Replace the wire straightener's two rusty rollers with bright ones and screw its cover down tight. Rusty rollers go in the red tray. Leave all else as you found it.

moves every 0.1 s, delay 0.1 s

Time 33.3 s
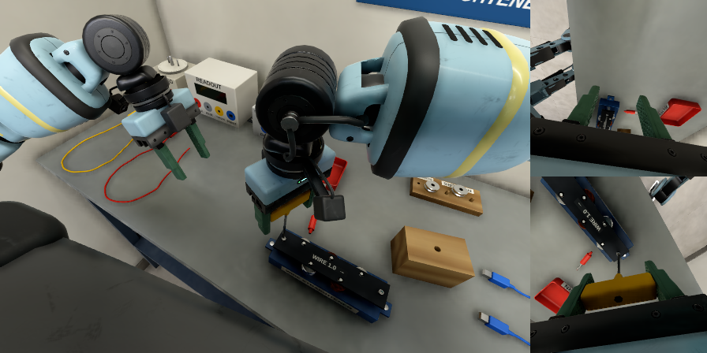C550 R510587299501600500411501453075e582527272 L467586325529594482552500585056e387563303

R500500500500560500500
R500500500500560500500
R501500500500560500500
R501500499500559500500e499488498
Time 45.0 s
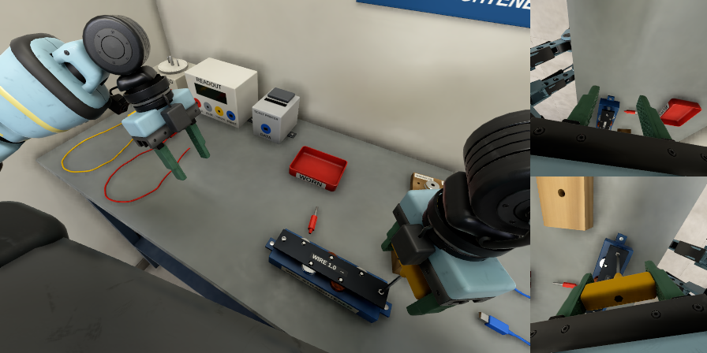C550 R549589275500600499514499401075e610502241 L467586325529594482552500585056e387563303

R500501499
hold
R500501499499496500500
R500502500499475500500e501505503
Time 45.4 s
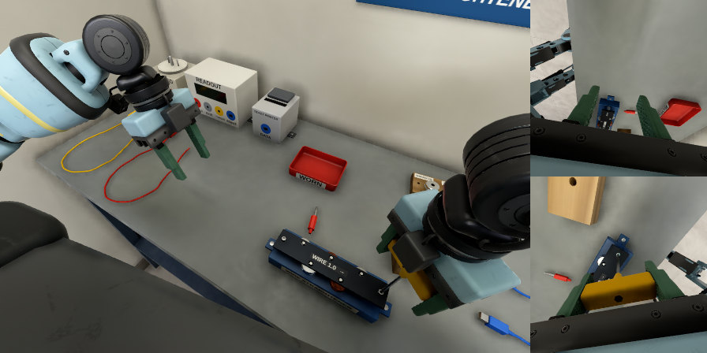C550 R550589275500600499524499403075e611503241 L467586325529594482552500585056e387563303

R501503500499452500500
R501503500500442501500e506514503
R501503500500440501500
R501503500500440500500e505512503
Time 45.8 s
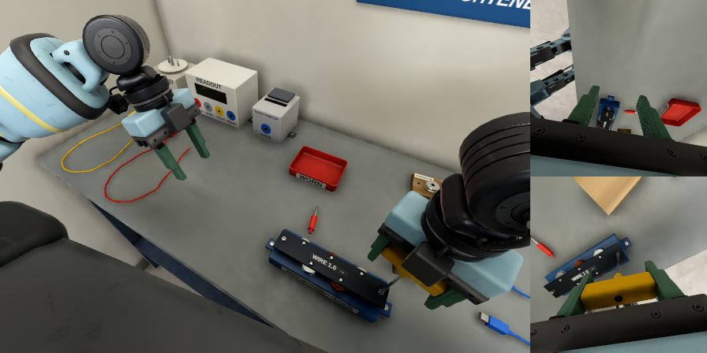C550 R550589275501600498566498424075e613506242 L467586325529594482552500585056e387563303

R501503500500440500500
R501503501500440500500e506512502
R501503501500440500500
R501503501500439500500e505510501
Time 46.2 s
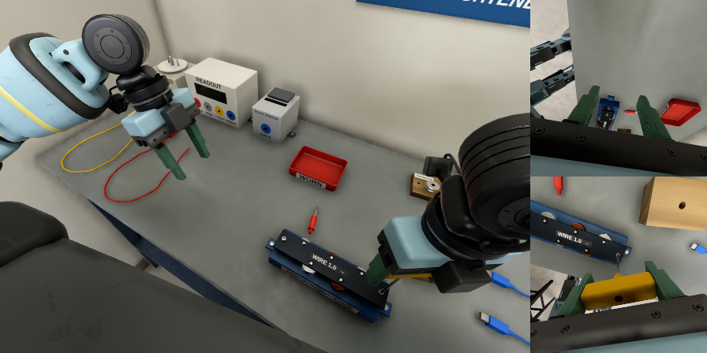C550 R550589275502600499600498503075e615511243 L467585325529594482552500585056e387563303

R501503502500439501500
R501503502500439501500e504512501
R500503502500440500500
R500503502501441500500e503509501
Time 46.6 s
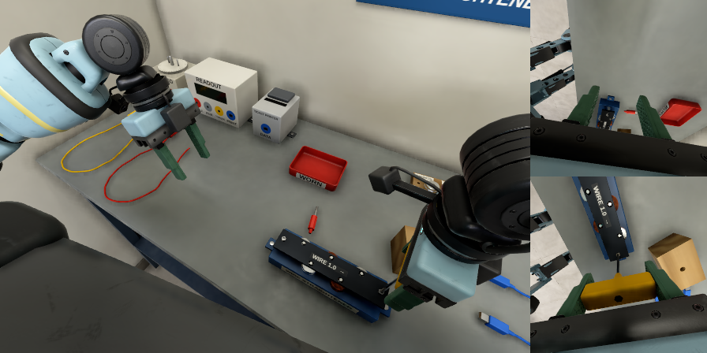C550 R550589275501600500550499587075e617516243 L467585325529594482552500585056e387563303

R500503502501442501500
R500503502501443501500e505510499
R500503502501443501500
R499503502500443501500e502509501
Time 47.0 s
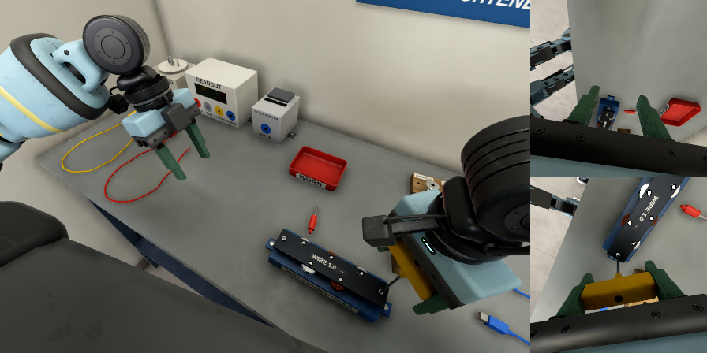C550 R550589275501600501466499594075e618519243 L467586325529594482552500585056e387563303

R499503502500442501500
R499503501501442501500e503509500
R499503501501442501500
R499503501500443501500e502508501
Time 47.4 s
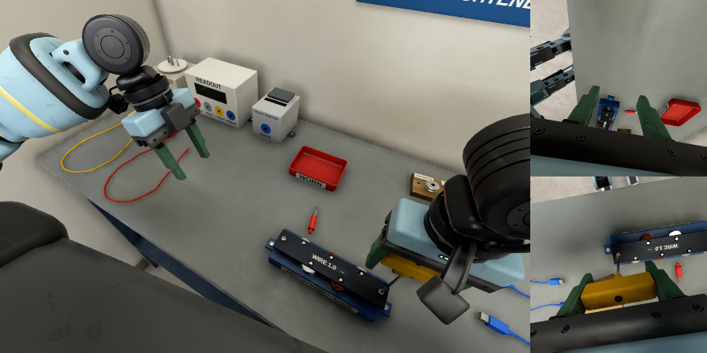C550 R550589275500600501407500536075e619523244 L467586325529594482552500585056e387563303

R499503501500443501500
R499503501500442501500e502508501
R499503500500442502500
R499501500500453501500
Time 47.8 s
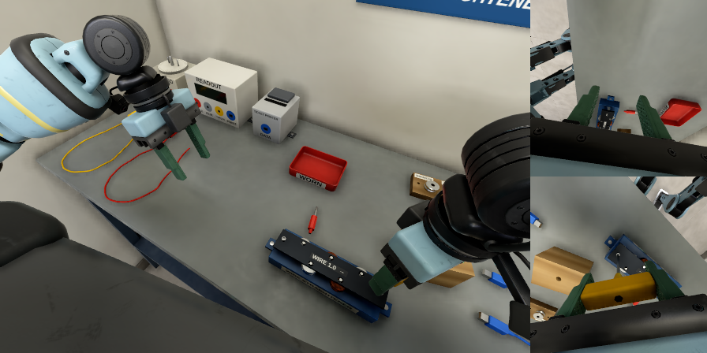C550 R550589275499600500407499464075e620525244 L467586325529594482552500585056e387563303

R499496500501475501500
R499493501500503501500e500494498
R499492501500532501500e499490497
R500497501501551500500e499491498
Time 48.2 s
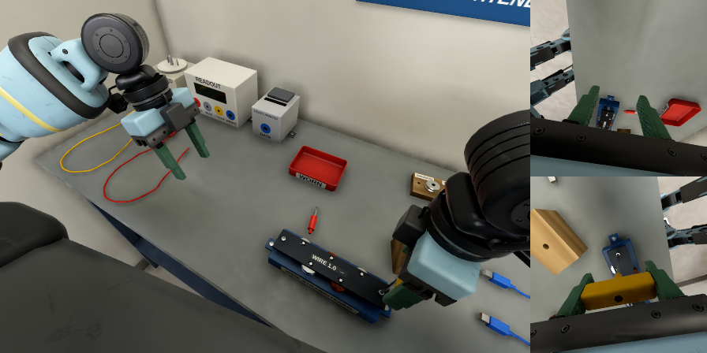C550 R549587275499600499434498424075e620526244 L467585325529594482552500585056e387563303

R501500500500557500500
R501500500500557500500e499493498
R501499501500557500500
R500500500500556500500e498489498
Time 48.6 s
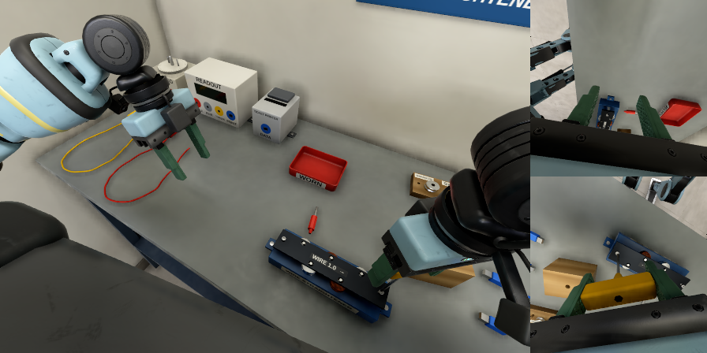C550 R550587275498600501401498484075e620523243 L467586325529594482552500585056e387563303

R501500500500557500500
R501500500500557500500
R501500500500557500500e496489499
R500500499500557500500
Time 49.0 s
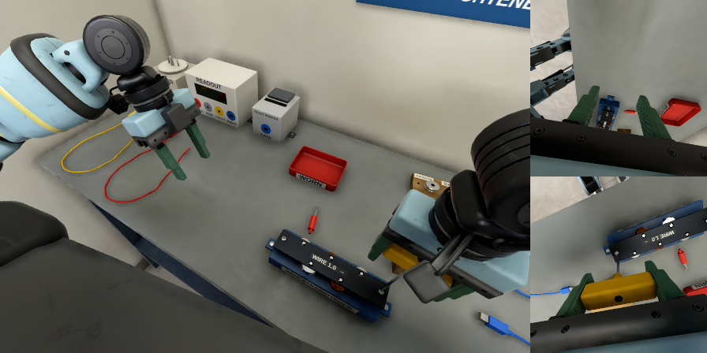C550 R550587276499600502423498563075e619520242 L467586325529594482552500585056e387563303

R500500499500558500500
R500500499500559500500e495490500
R500499500500560500500
R501500500500560500500e494488499
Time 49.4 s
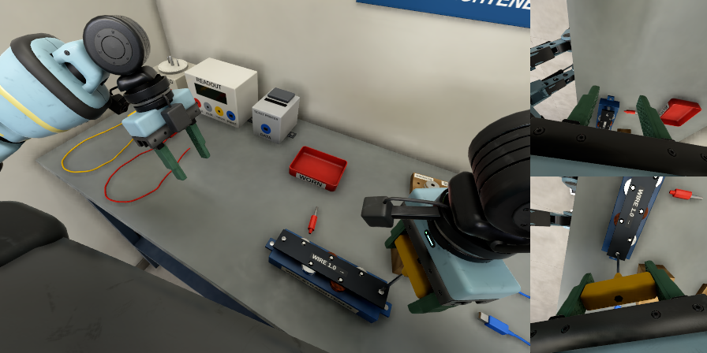C550 R550587275501600502509498600075e617515242 L467586325529594482552500585056e387563303

R501500499500560500500
R500500499500560500500
R499500499500560500500e493487499
R499500500500560499500
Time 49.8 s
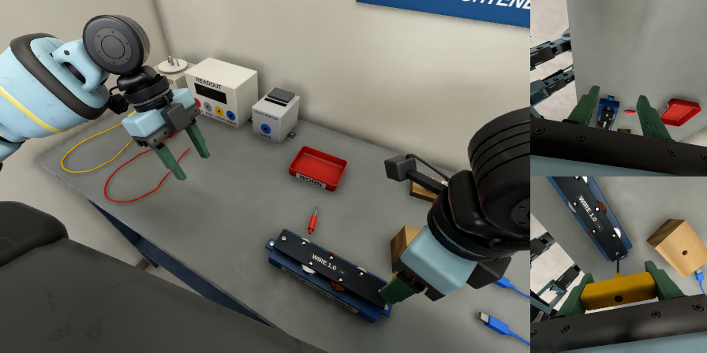C550 R550587275501600501584499555075e616510242 L467586325529594482552500585056e387563303

R500499500500560499500
R500500499500560500500e494488497
R500500500500560500500
R499500500500560500500e492485497
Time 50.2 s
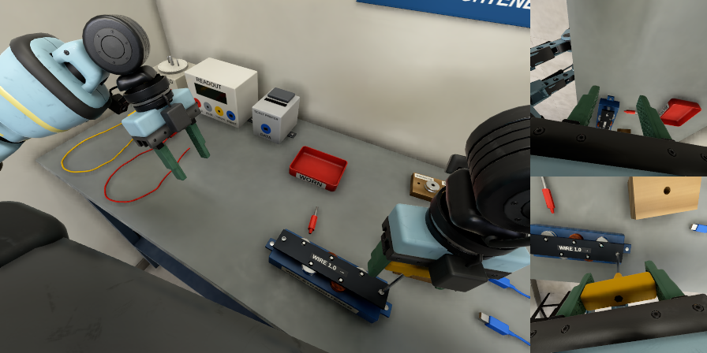C550 R550587275501600499595499468075e612505241 L467586325529594482552500585056e387563303

R499500500500560500500
R499500500500557500500
R500502500500537500500
R500502500500514500500
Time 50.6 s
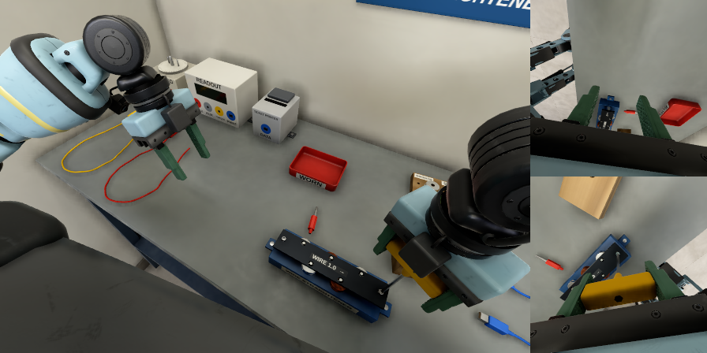C550 R550587275500600499536499407075e609499240 L467586325529594482552500585056e387563303

R500504500e503508503
R500506500e505512505
R500505500500500500500e504508503
hold
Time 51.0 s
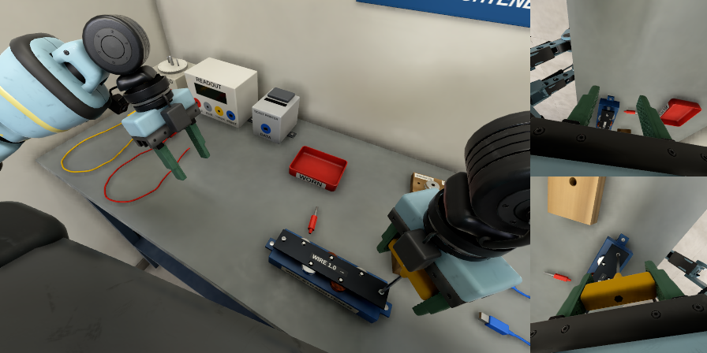C550 R550589275499600498524499403076e610501241 L467586325529594482552500585056e387563303

hold
hold
R500502500500475500500
R501502500500450500500
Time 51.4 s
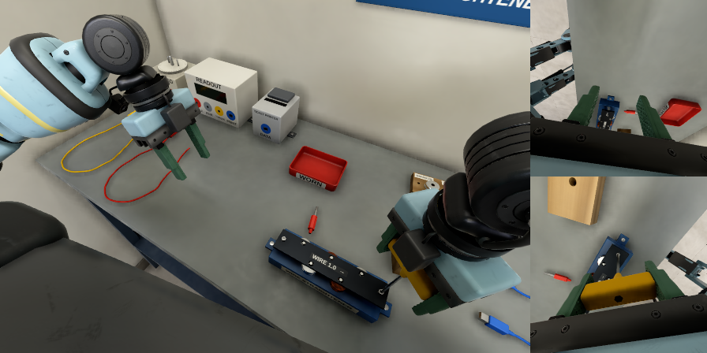C550 R550589275500600499523499403075e610501241 L467586325529594482552500585056e387563303

R501502500500440501500e507514503
R501502500500440501500
R501502500500440500500
R501502500500439500500e505513503
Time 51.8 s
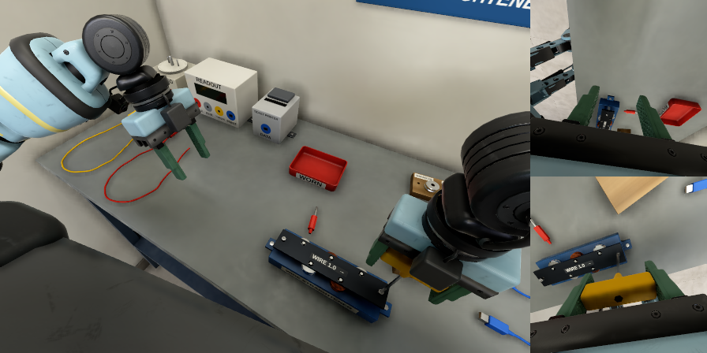C550 R550589275500600499586499449075e613507242 L467586325529594482552500585056e387563303

R501502501500439500500
R501502501500439500500e504510502
R501502501500439500500
R501502501500439501500e505510500
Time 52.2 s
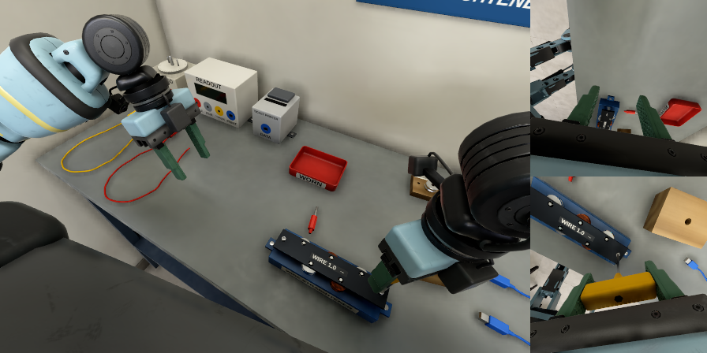C550 R550589275502600499594499535075e615511243 L467585325529594482552500585056e387563303

R501502501500440501500
R500502501501440500500
R500502501501439500500e505509500
R500502502500439501500
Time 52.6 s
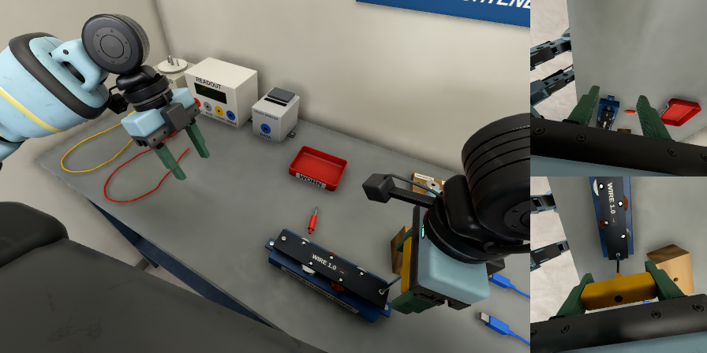C550 R550589275501600501532499595075e617516243 L467585325529594482552500585056e387563303

R500502502500441501500e504510500
R499502502501442501500
R499502501501442501500e502507500
R499502501501442501500
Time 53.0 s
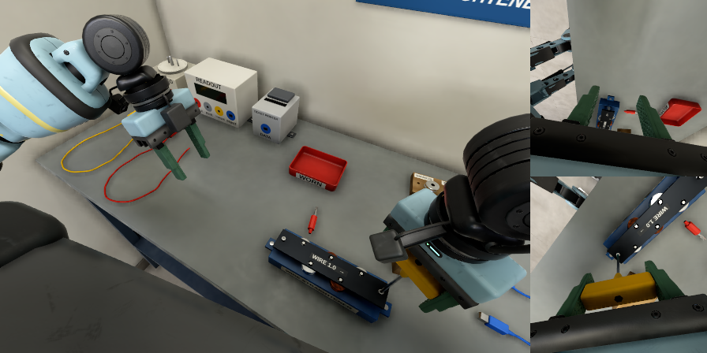C550 R550589275500600501447499585075e619520243 L467586325529594482552500585056e387563303

R499502501501442501500
R499502501500442501500e502509501
R498502501500442501500
R498502501501442501500e501507501
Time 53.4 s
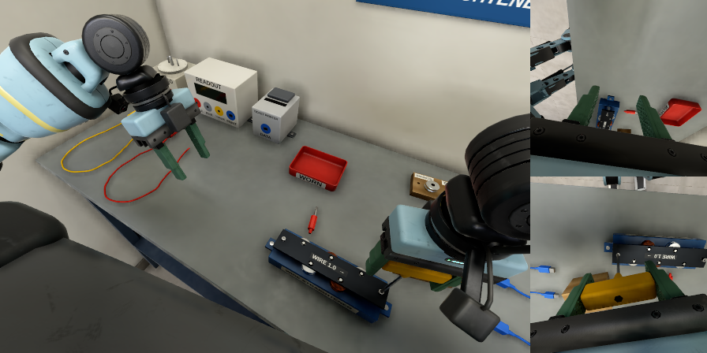C550 R550589275499600500401499516075e620523243 L467585325529594482552500585056e387563303

R499502500501443501500
R499502500500443501500
R499499500500455501500e500505501
R499495500500478501500
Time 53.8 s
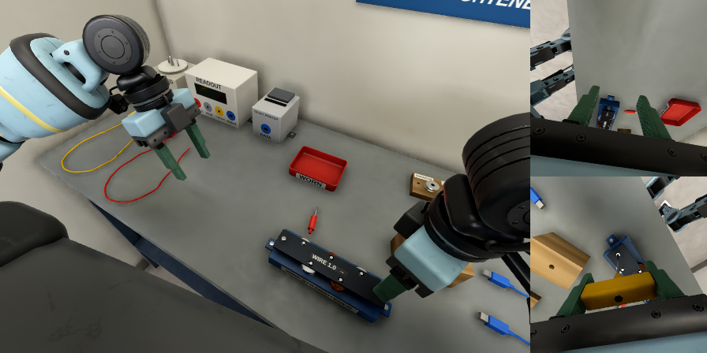C550 R550589275499600500417499444075e620526244 L467586325529594482552500585056e387563303

R499493501500506501500
R499494501500534501500
R500498501500551500500e500492498
R501500500500556499500
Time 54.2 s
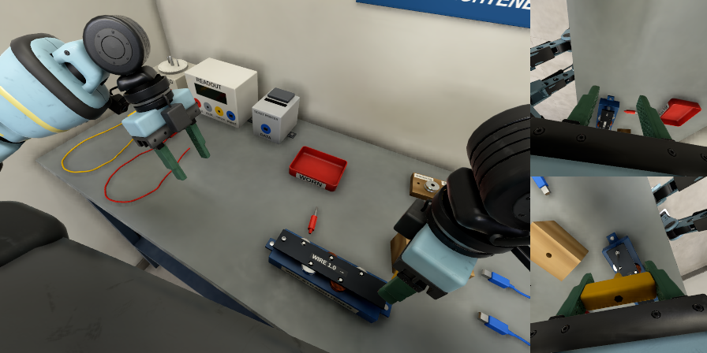C550 R550587275498600500420498439075e620526244 L467586325529594482552500585056e387563303

R501500500500557499500e498489498
R500500500500557500500
R501500500500557500500
R501500500500557500500e498491498
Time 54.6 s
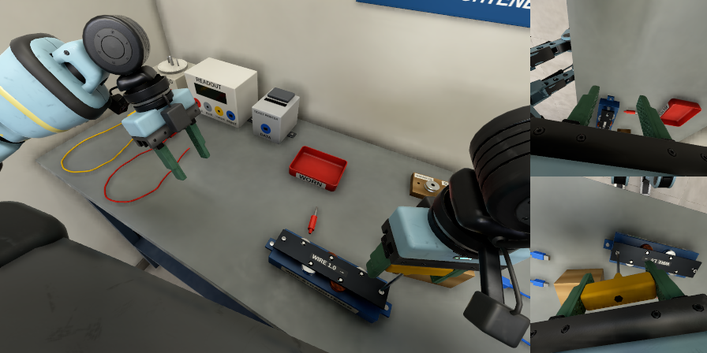C550 R550587275499600501402499519075e619521243 L467586325529594482552500585056e387563303

R501500500500556500500
R500499499500557500500e496490499
R500500499500557500500
R501500500500558499500e495489500
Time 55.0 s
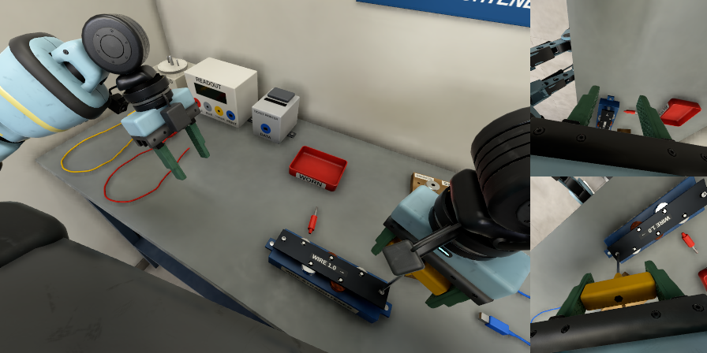C550 R550587275500600501451499587075e618517242 L467585325529594482552500585056e387563303

R501500500500560499500
R500499499500560500500e494488499
R500500499500560500500
R500500499501560500500
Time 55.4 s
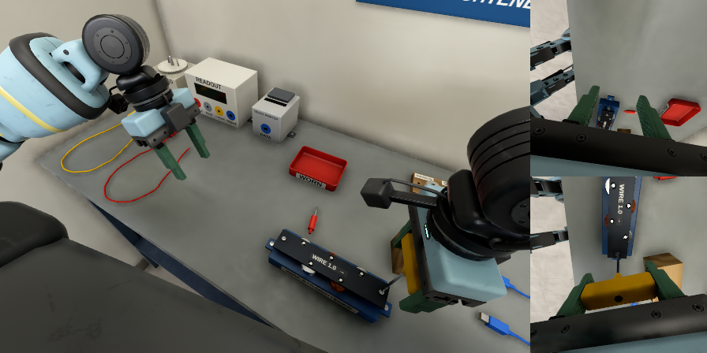C550 R550587275501600501536499593075e616513242 L467585325529594482552500585056e387563303

R500500499500560499500e494487499
R500500499500560500500
R499499500500560500500e493487498
R500500500500560500500
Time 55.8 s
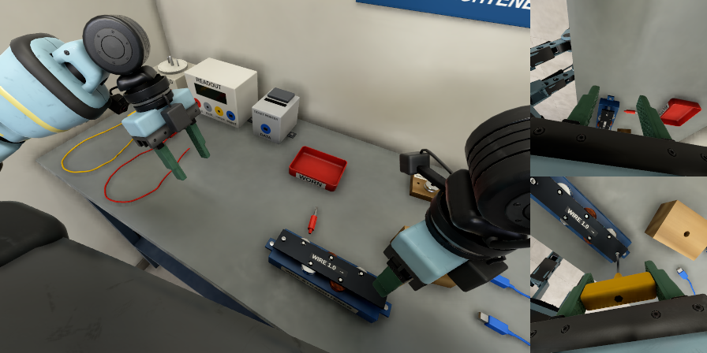C550 R550587275502600500595499530075e614508242 L467586325529594482552500585056e387563303

R500499500500560499500e492486498
R499499500500560499500
R499500500500560500500e491485497
R500501500500560500500
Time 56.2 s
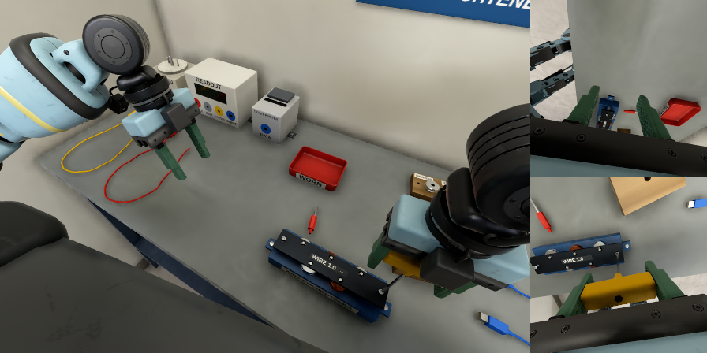C550 R550587275501600499583498444075e611502241 L467586325529594482552500585056e387563303

R500501500500555500500
R500501500500535500500
R499502500500513500500e500503502
R500505500
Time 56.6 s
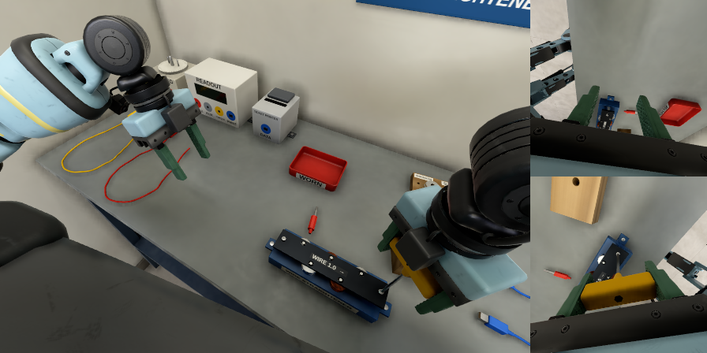C550 R550588275499600499523499403075e608498239 L467586325529594482552500585056e387563303

R500506500e504510504
R500504500e504508503
hold
hold
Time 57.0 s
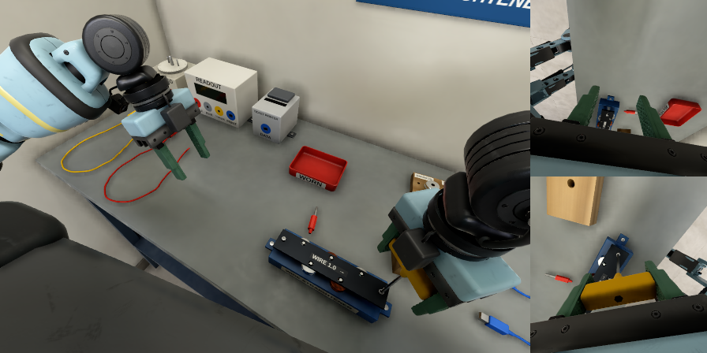C550 R550589275500600499521499402075e610500241 L467586325529594482552500585056e387563303

hold
R500502500500475500500
R501502500500450500500
R501502500500440501500e507514503
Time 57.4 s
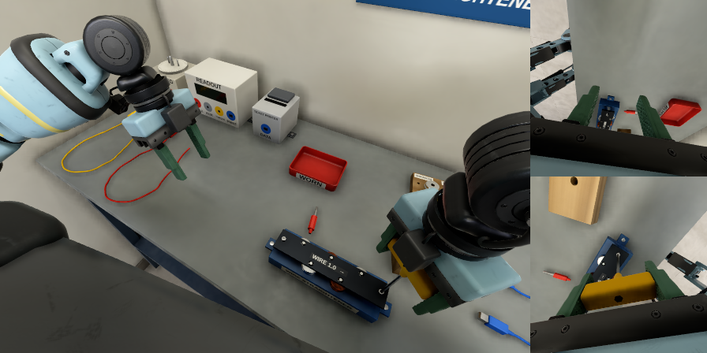C550 R550589275500600499534499406075e610502241 L467586325529594482552500585056e387563303

R501502500500439501500
R501502500500439500500
R501502500500439500500e505513503
R501502500500439500500
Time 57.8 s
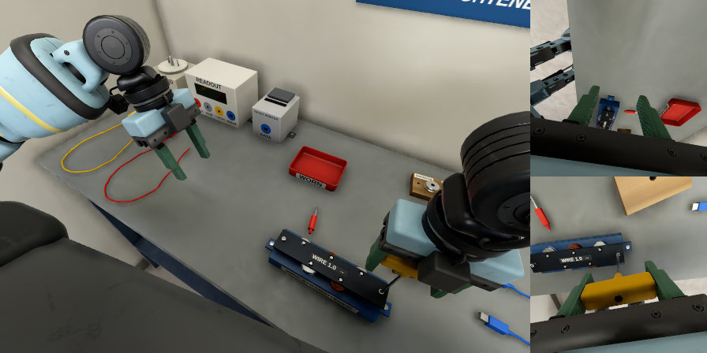C550 R550589275501600499590499457075e613508242 L467586325529594482552500585056e387563303

R501502501500439500500e505511502
R501502501500439500500
R501502501500439501500e505512501
R501502501500440501500
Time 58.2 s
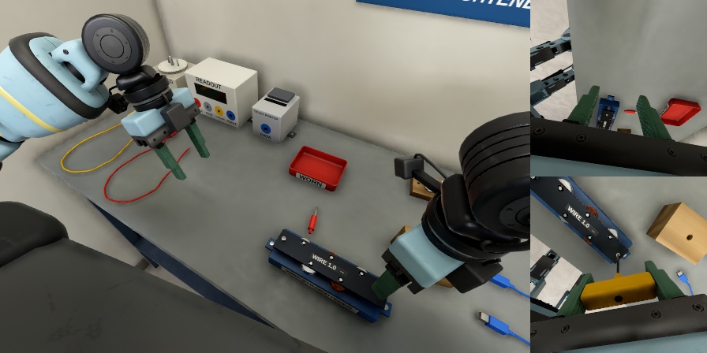C550 R550589275502600499590499544075e616512243 L467585325529594482552500585056e387563303

R500502501501439500500e505509500
R500502501501440500500
R500502502500441500500e504510501
R500502502500442501500
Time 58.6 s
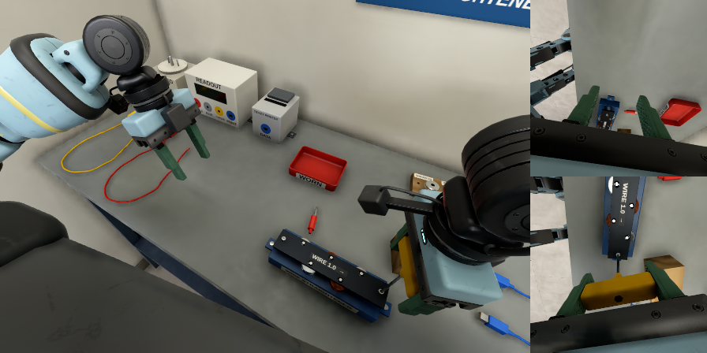C550 R550589275501600501522499598075e617516243 L467586325529594482552500585056e387563303

R500502502500443501500e504510500
R499502501501442501500
R499502501501441501500e503509500
R499502501501442501500
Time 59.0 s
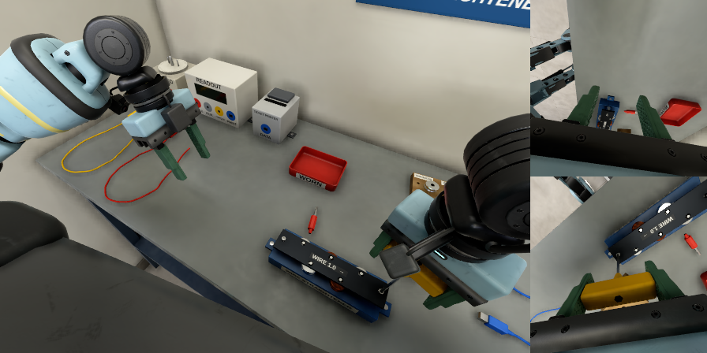C550 R550589275500600501432499574075e619521243 L467586325529594482552500585056e387563303

R499502501500442501500e501508501
R498502501500442501500
R498502501500442501500e503509501
R499502500501442501500
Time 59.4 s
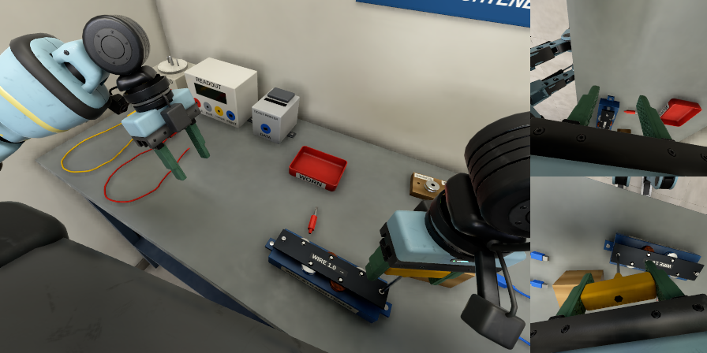C550 R550588275499600500400499497075e620523244 L467586325529594482552500585056e387563303

R499502500501442501500e501508501
R499500500500453501500
R499495500500475501500
R499493501500503501500
